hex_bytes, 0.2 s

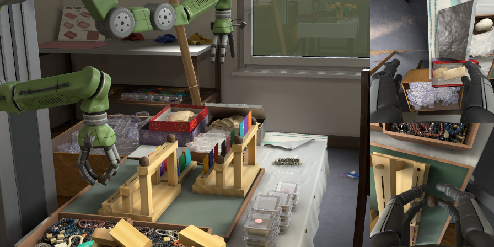R -241 521 1344, 0 100 0, -100 0 8, 15, tips 18 -16 147, 18 16 146, -18 18 148, -18 -18 147. L 138 327 2090, 0 100 0, -35 0 -94, 126, tips 18 74 147, 18 -74 147, -18 -74 147, -18 74 147. Base. Camera 621, -1 27 96, 100 3 0

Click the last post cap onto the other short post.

8926C87037FA803C0FE0E8008008008008008008007F07F98008027F2800800800800800800000800800800800800800800800800800800800800800800
